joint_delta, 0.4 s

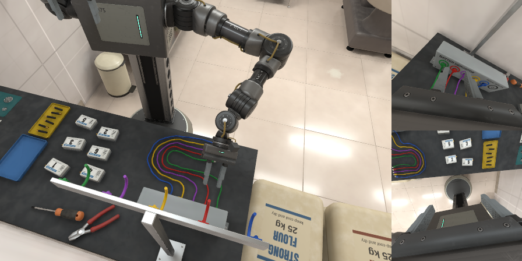R joints 161 10 -102 107 -62 66 -162, 314 -43 466, 0 0 -100, 0 -100 0, 110. L joints 86 69 -102 103 -16 -24 -66, 661 437 134, 85 -12 -52, 0 -97 22, 36. Torso joints 733. Base. Camera 953 410 879, -55 -6 -83, -14 99 2

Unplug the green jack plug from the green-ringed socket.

R500500500500500501500500 L505477446459517524363500 B500500500
